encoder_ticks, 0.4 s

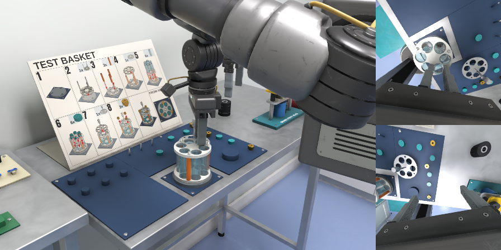R joints 115 31 -112 122 -71 14 -13, 450 -210 144, 0 0 -100, 21 -98 0, 104. L joints 109 1 -113 114 -63 9 63, 414 30 87, -1 1 -100, 67 -74 -1, 25. Torso joints 776. Base. Camera -13 726 492, 51 -76 -42, -83 -56 1
3353,2400,777,3437,1235,2202,1902,104,3289,2065,766,3343,1334,2156,2760,25,776,0,0,2048

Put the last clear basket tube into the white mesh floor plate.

3353,2400,777,3437,1235,2202,1902,104,3284,2064,764,3343,1334,2149,2761,40,776,0,0,2048
